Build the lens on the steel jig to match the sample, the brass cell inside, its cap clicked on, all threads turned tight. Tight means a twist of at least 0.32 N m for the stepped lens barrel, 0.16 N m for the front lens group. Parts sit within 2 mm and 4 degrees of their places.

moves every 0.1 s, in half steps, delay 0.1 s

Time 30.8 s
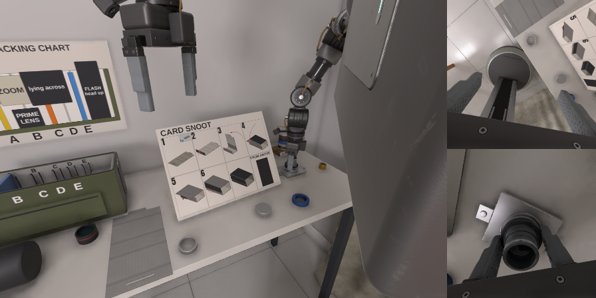C526 R574615443500600500548500588057e601490442 L480518337500600500541500591110e467413284

hold
hold
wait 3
R500484500500498500500
R499464498500496500500
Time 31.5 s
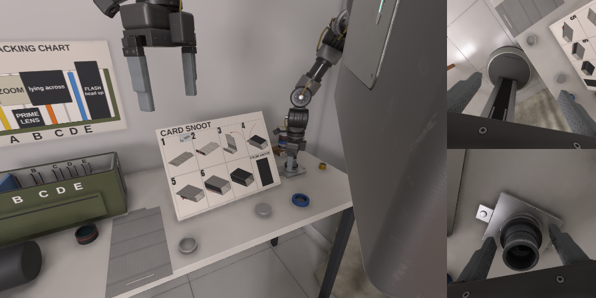C526 R574615444500600500548500588076e602489442 L480518337500600500541500591110e467413284

R496434491502494499500
R488416479500492500500
R475424452500490500500
R460448426500488500500
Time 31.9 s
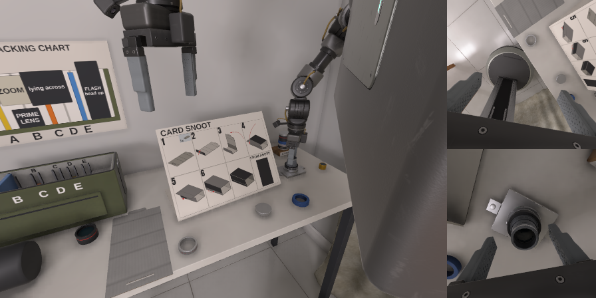C526 R572602441500600500543500590076e608480441 L480518337500600500541500591110e467413284

R451480408500490500500
R446500402500490500500
R445512400500492500500e441548515
R446514397500492500500
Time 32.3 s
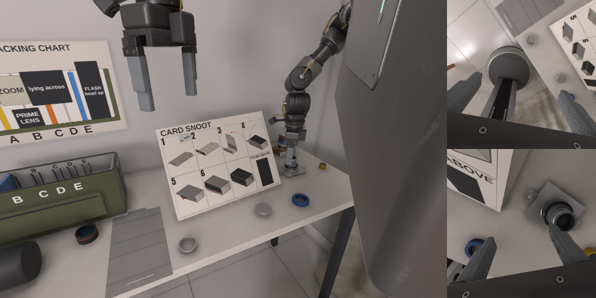C526 R562598423500600500537500593076e601486443 L480518337500600500541500591110e467413284

R446514402500492500500
R444514398497490499500
R439514405499490498500
R433514408500490500500
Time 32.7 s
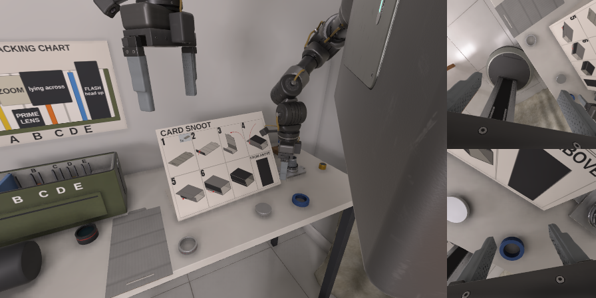C526 R551601403500600500531500595076e582500444 L480518337500600500541500591110e467413284

R428514410500492500500
R425514414500492500500e359564466
R422514420500490500500e357552456
R416514423500490500500
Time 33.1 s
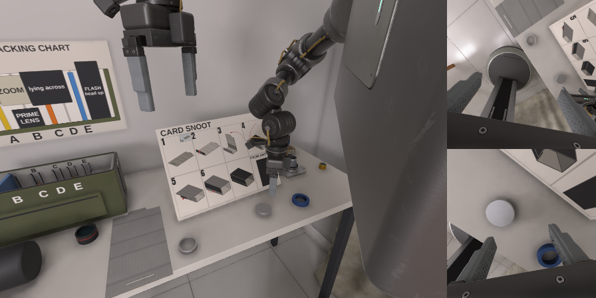C526 R537604385500600500525500597076e555513438 L480518337500600500541500591110e467413284

R413514426500490500500
R409512431500492500500
R408514438499492498500e384502438
R402514443500492500500e390492438
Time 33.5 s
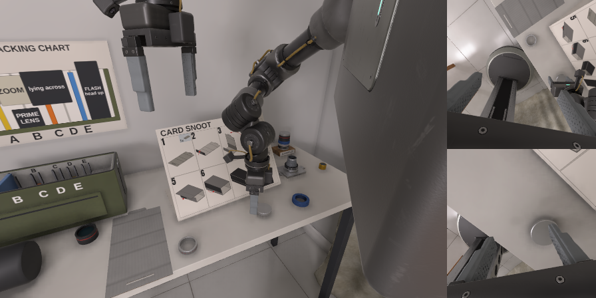C526 R519607371500600500519500598076e531518425 L480518337500600500541500591110e467413284

R400512448500490500500
R400512448500490500500
R399512451500492500500
R399512451501492502500
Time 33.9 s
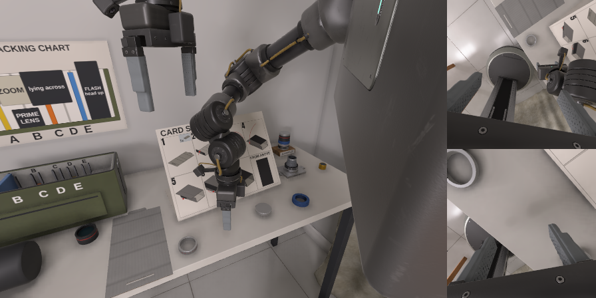C526 R498610360500600500512500599076e514518412 L479518337500600500541500591110e467413284

R402512454501492502500
R408512456500492500500e445496433
R427508464500494500500e456492446
R453504476
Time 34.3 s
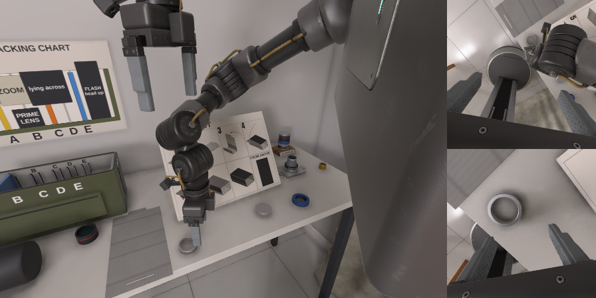C526 R479612351501600500507500600076e503518399 L480518337500600500541500591110e467413284

R480502490501498502500
hold
hold
hold
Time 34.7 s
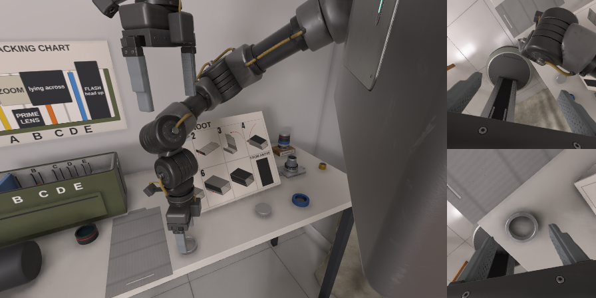C526 R474613349500600500506500600076e501518397 L480518337500600500541500591110e467413284

R499500498
R499508498
R500522500
R501534502500500500491
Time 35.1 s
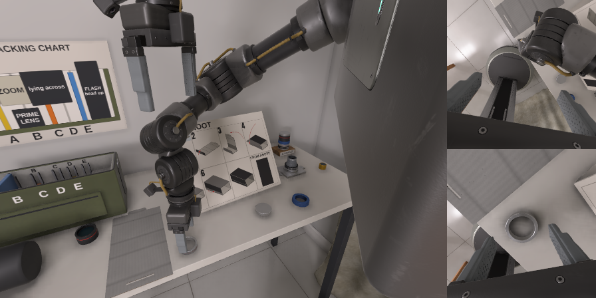C526 R474614349500600501506499600076e501519396 L480518337500600500541500591110e467413284

R501538502
R500530500
R500520500
R500510500
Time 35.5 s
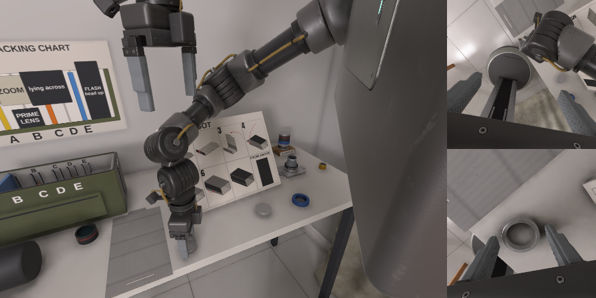C526 R474621349500600500506499600067e503522395 L480518337500600500541500591110e467413284

hold
hold
R500500500500500500460
R500500500500500500460
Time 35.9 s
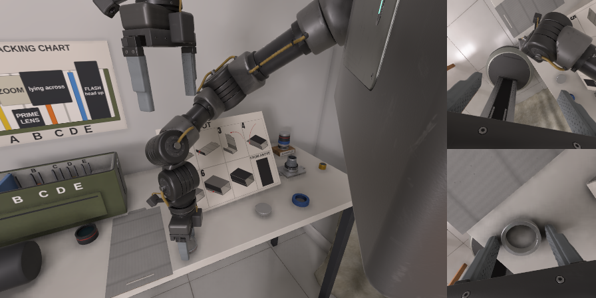C526 R474622350500600501506499600067e503523395 L480518337500600500541500591110e467413284

R500500500500500500460
R500498500500500500460
R500498500500500500460
R500498500500500500490
R500500500500500500490
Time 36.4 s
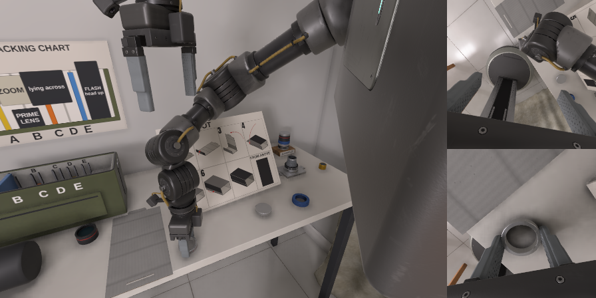C526 R474621350500600500506500600052e503523395 L480518337500600500541500591110e467413284

R500500500500500500490
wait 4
R502484499
R505466502
R523444511
R549436523e514466553
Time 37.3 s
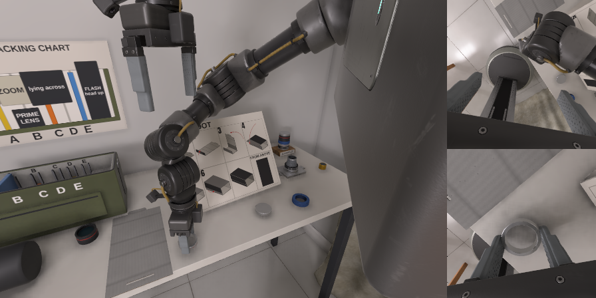C526 R476615350500600500506500600052e503520398 L479518337500600500541500591110e467413284

R576448537e530472568
R593466546499500498500e546484573
R604482550e559496572
R604484550e563496567
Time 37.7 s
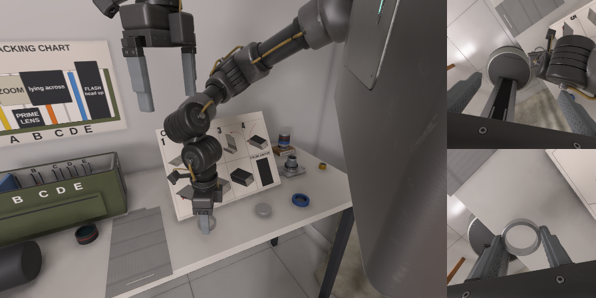C526 R493607358500600500506500600052e511516412 L480518337500600500541500591110e467413284

R604486550e567494565
R604486550e571492564
R600486552
R598484557
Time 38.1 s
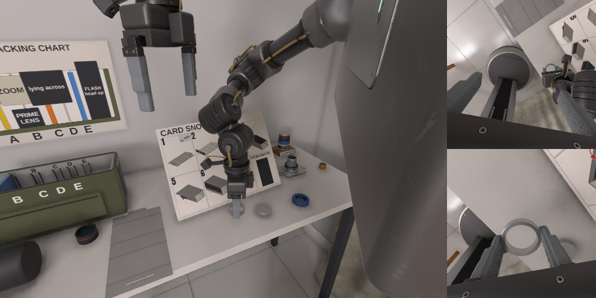C526 R514604368500600500506500600052e526515425 L480518337500600500541500591110e467413284

R595484563
R592484567
R588484571
R582484574
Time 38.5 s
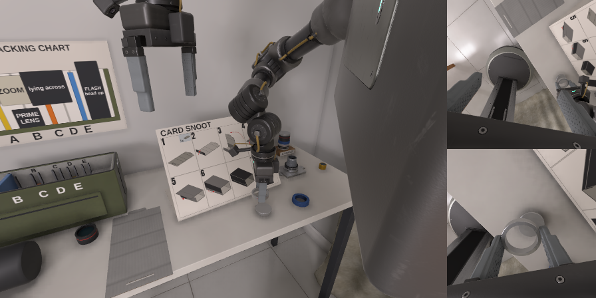C526 R533601382500600500506500600052e549510437 L480518337500600500541500591110e467413284

R578484580
R576484583
R569484587
R564484591
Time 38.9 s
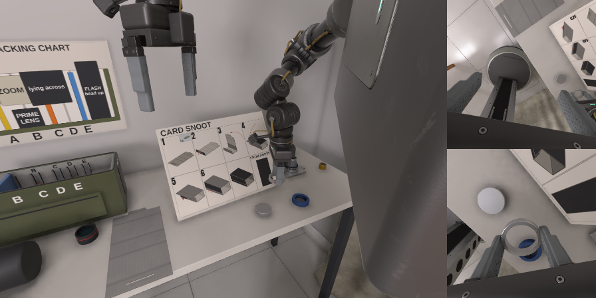C526 R548598398500600500506500600052e578499444 L480518337500600500541500591110e467413284

R561484595
R556484597
R553484596
R552484599
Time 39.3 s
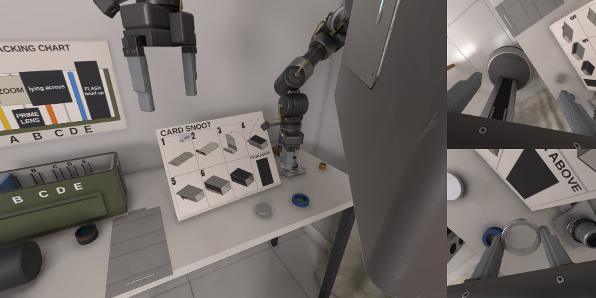C526 R560594418500600500506500600052e601485443 L480518337500600500541500591110e467413284

R552484599
R552488599
R547508588
R539530577
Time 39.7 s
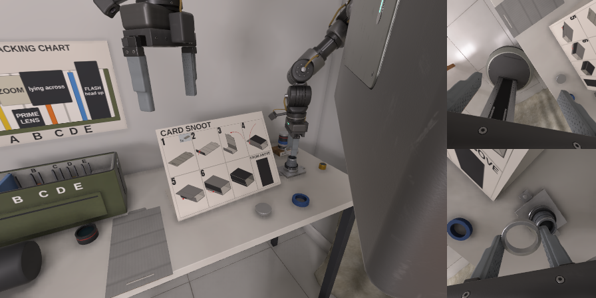C526 R570593437500600500506500600052e611477440 L480518337500600500541500591110e467413284

R525542548
R510538520
R501524502
hold
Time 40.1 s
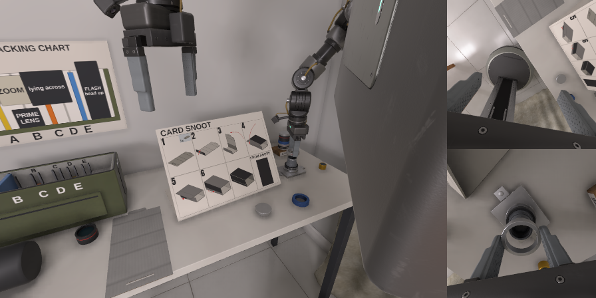C526 R574600444500600500506500600052e609479441 L480518337500600500541500591110e467413284

hold
hold
hold
R500512500
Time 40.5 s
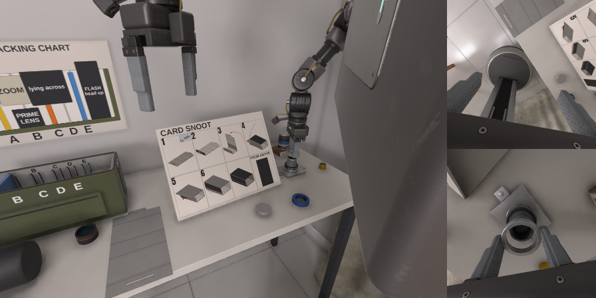C526 R574600444500600500506500600052e609479441 L480518337500600500541500591110e467413284

R500524500
R502536499
R501542497
R500534500
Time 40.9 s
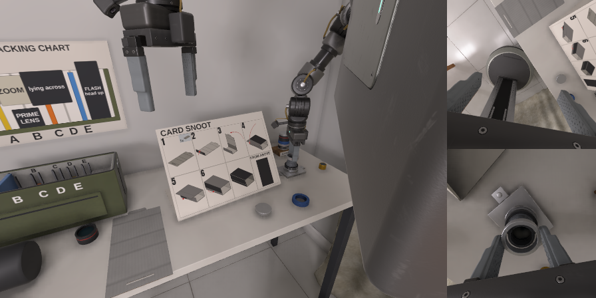C526 R574607444500600500506500600052e605483442 L480518337500600500541500591110e467413284

R497520499
R498506501
R496502497
R501500497
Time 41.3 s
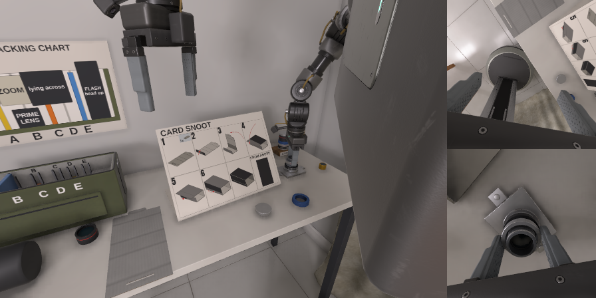C526 R574610444500600500506500600052e604485442 L480518337500600500541500591110e467413284

R503500496
R504500500
R504502503
R501506502
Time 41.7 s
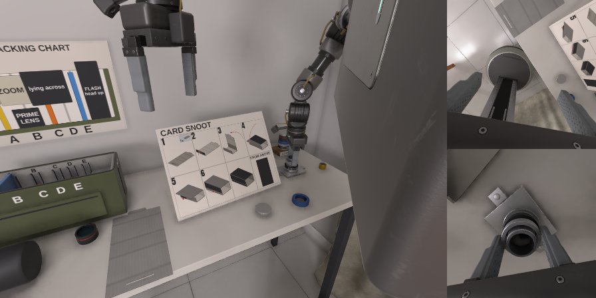C526 R574610444500600500506500600052e604485442 L480518337500600500541500591110e467413284

R499510498
R499512498
R500510500
R500506500
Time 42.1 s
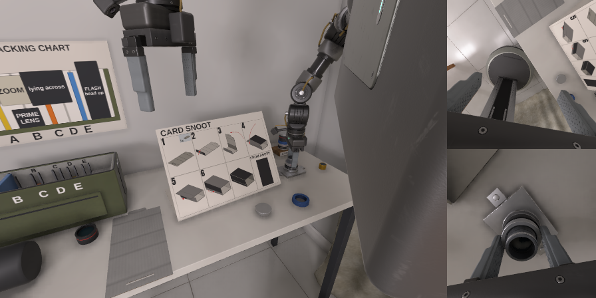C526 R574612444500600500506500600052e602487442 L480518337500600500541500591110e467413284

hold
hold
R499500498500500500522
hold
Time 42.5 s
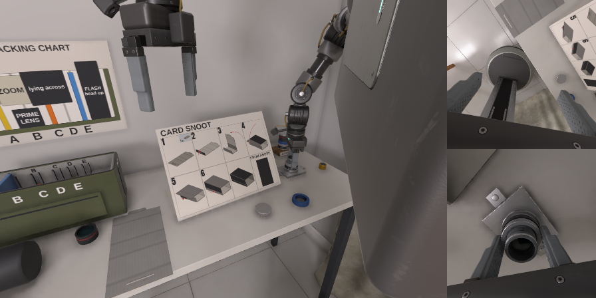C526 R574612444500600500506500600054e602487442 L480518337500600500541500591110e467413284

hold
R500500500
hold
hold
R500484500
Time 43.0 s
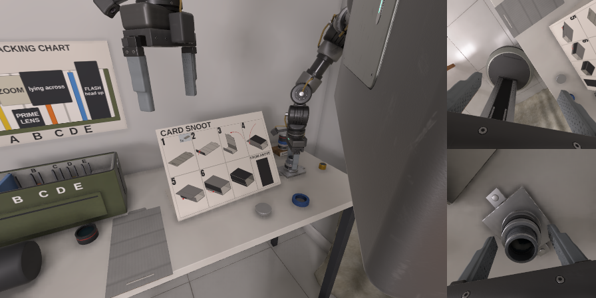C526 R574612444500600500506500600074e602487442 L480518337500600500541500591110e467413284

R501462497
R498432487
R497418470500500500503
R492440437
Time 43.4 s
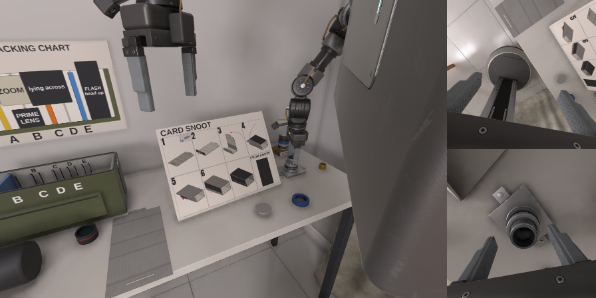C526 R573601441500600500506500600074e608480441 L480518337500600500541500591110e467413284

R491480407
R485514392
R486532389
R487542391
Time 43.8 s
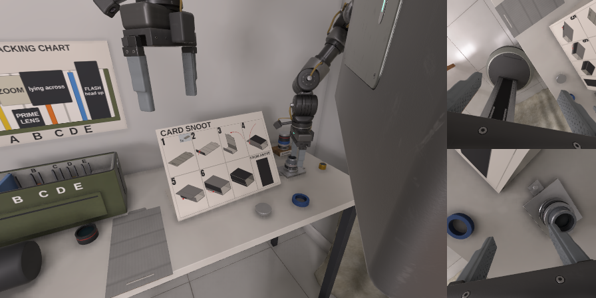C526 R571601421500600501506499600077e606483441 L480518337500600500541500591110e467413284

R487542391498500501504
R487540391
R488536397e444574498
R492528419
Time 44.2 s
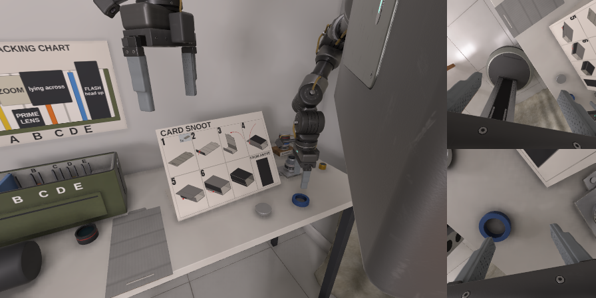C526 R568609400500600500506500600081e596498442 L480518337500600500541500591110e467413284

R493518448
R499510474
hold
hold
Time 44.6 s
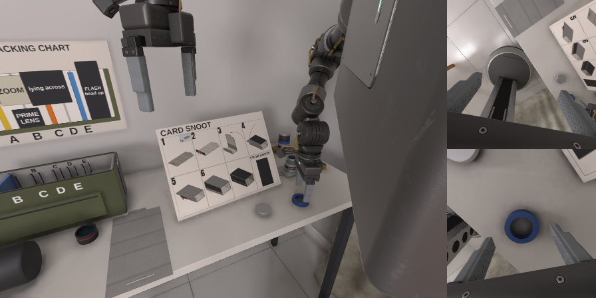C526 R568612393500600500506500600081e592503441 L480518337500600500541500591110e467413284

hold
hold
R498516501
R498532501500500500491
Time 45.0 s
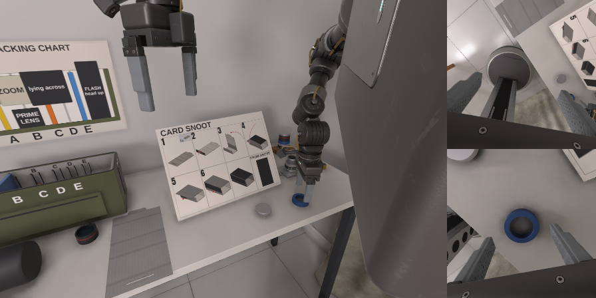C526 R568613393500600500506500600081e591504441 L480518337500600500541500591110e467413284

R498540501
R498538501
R500528500
R500516500
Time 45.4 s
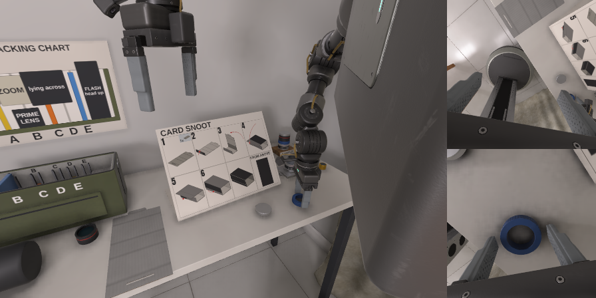C526 R567620393500600500506500600072e589509440 L480518337500600500541500591110e467413284

hold
R500502500
hold
R502500499500500500460
R500500500500500500460
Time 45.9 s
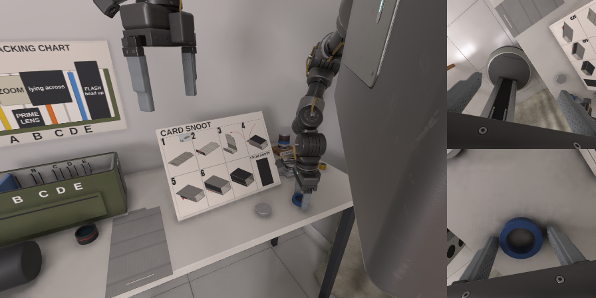C526 R567621393500600500506500600072e589509439 L480518337500600500541500591110e467413284

R500498500500500500460
R500498500500500500460
R500500500500500500490
R500500500500500500490
R499500498500500500490
hold
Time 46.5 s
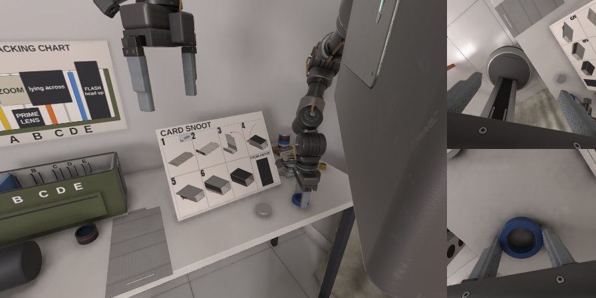C526 R567621393500600500506500600056e589509439 L480518337500600500541500591110e467413284

hold
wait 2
R501484502
R501466506
R503442525
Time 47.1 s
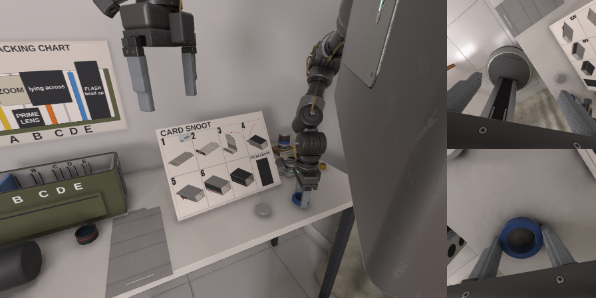C526 R567618394500600500506500600056e591507440 L480518337500600500541500591110e467413284

R507430546
R510434575
R511452597
R512464608
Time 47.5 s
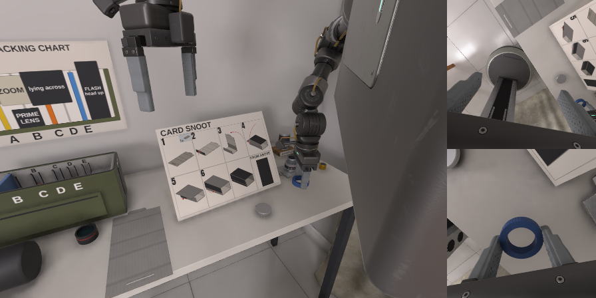C526 R569606407500600500506500600056e600491442 L480518337500600500541500591110e467413284

R513468609
R514468611
R513470609502500499500
R513472605
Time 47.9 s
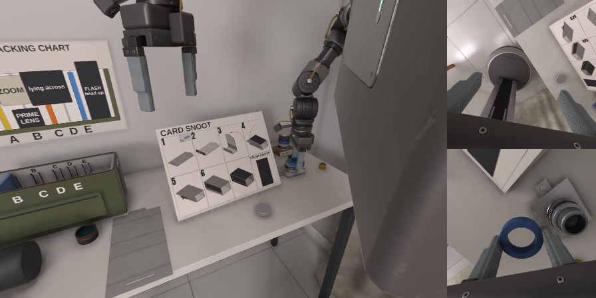C526 R572600429500600500506500600056e608480441 L480518337500600500541500591110e467413284

R510480595
R507502565
R503520534
R501520511
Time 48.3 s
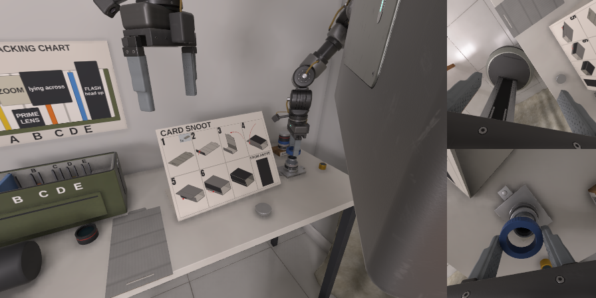C526 R574599443500600500506500600056e609478440 L480518337500600500541500591110e467413284

R501508502
hold
hold
hold
